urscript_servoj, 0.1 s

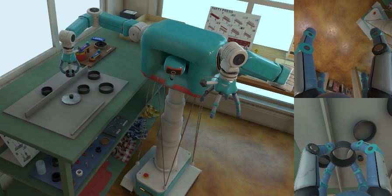R joints 1 93 -4 108 91 -85 -32, 339 -534 130, 1 0 -100, 64 77 0, 48, tips 0 -30 123, 30 0 123, 0 31 123, -32 0 123. L joints 88 80 -53 97 -72 113 -47, 421 370 367, 1 0 -100, 1 -100 0, 126, tips 0 73 123, 73 0 123, 0 -73 123, -73 0 123. Torso joints 473. Base. Camera 1298 575 987, -70 -42 -58, -56 83 7
servoj([0.0201, 1.6248, -0.0666, 1.8824, 1.5949, -1.4860, -0.5600]) # right
rq_move(157) # right
set_thumb([0.000, -0.030, 0.123]) # right
set_index([0.030, 0.000, 0.123]) # right
set_middle([0.000, 0.031, 0.123]) # right
set_ring([-0.032, 0.000, 0.123]) # right
servoj([1.5441, 1.3892, -0.9285, 1.6927, -1.2513, 1.9788, -0.8147]) # left
rq_move(0) # left
set_thumb([0.000, 0.073, 0.123]) # left
set_index([0.073, 0.000, 0.123]) # left
set_middle([0.000, -0.073, 0.123]) # left
set_ring([-0.073, 0.000, 0.123]) # left
set_torso([0.473])
set_base([0.000, 0.000, 0.0000])

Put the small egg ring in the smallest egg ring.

servoj([-0.3039, 1.6502, 0.2138, 1.9145, 1.6206, -1.4489, -0.6023]) # right
rq_move(188) # right
set_thumb([0.000, -0.020, 0.120]) # right
set_index([0.016, 0.000, 0.119]) # right
set_middle([0.000, 0.018, 0.119]) # right
set_ring([-0.017, 0.000, 0.119]) # right
servoj([1.5487, 1.3881, -0.9274, 1.6919, -1.2503, 1.9824, -0.8123]) # left
set_torso([0.471])
set_base([0.000, 0.000, 0.0003])
